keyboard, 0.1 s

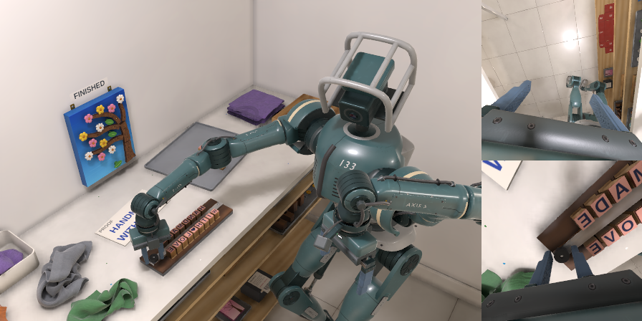R -282 1086 998, 0 100 0, 91 0 42, 36. L 202 763 664, 0 100 0, -48 0 88, 110. Base. Camera 1927, -1 59 81, 100 1 0

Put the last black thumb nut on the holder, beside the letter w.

R> r2
